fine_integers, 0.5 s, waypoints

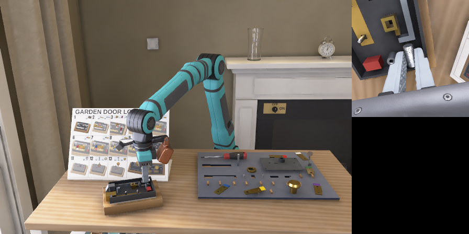R 730 -345 71, 0 1 -100, -95 -30 0, 13. Camera 1788 -126 681, -94 -9 -33, -8 100 -3
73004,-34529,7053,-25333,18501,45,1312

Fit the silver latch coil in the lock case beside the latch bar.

73047,-34529,5736,-25330,18499,38,5
